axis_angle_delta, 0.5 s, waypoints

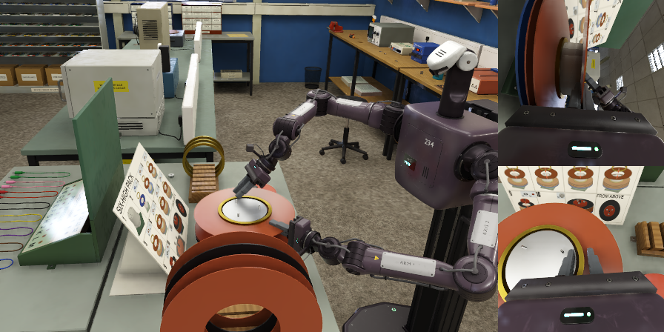R 663 -236 968, 70 -2 -71, -3 -100 0, 24. L 601 -49 946, 53 -85 -1, 0 -1 100, 2. Base. Camera 1022 968 1680, -28 -85 -44, -95 30 2

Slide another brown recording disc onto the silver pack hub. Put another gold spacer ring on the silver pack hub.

right position: -0.3 -1.4 3.1; rotation: -0.99 0.07 -0.12 0.6
left position: 0.0 0.1 -1.9; rotation: -0.83 -0.55 0.00 0.9; gripper: 0.0
base: 0.1 0.0 0.0
